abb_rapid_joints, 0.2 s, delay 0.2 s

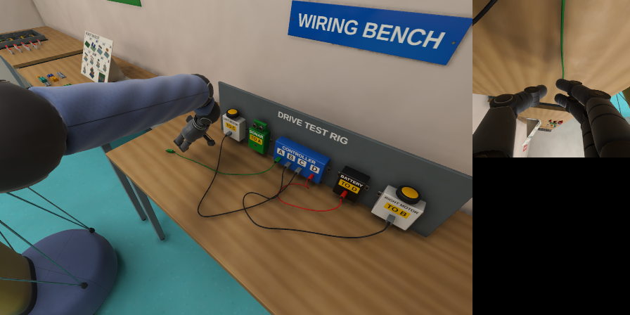R joints 107 55 -122 94 -47 39 -55, 785 -301 83, -8 61 -79, -98 -20 -6, 14, tips 0 -19 176, 15 18 178, -15 17 178. Torso joints 606. Base. Camera 501 -992 648, 45 58 -67, 78 -62 -1
MoveAbsJ [106.7,54.7,-122.1,94.1,-46.9,39.0,-54.8], vmax, fine, tool0;
g_MoveTo 14.1;
Set_thumb [0.0,-19.0,176.4];
Set_index [15.2,17.7,178.2];
Set_middle [-15.2,17.4,177.7];
Set_torso [605.6];
Set_base [0.0,0.0,0.0];

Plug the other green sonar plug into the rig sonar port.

MoveAbsJ [103.6,44.2,-123.3,86.2,-56.3,56.7,-52.0], vmax, fine, tool0;
g_MoveTo 14.3;
Set_middle [-15.2,17.3,177.6];
Set_base [0.1,0.0,0.0];
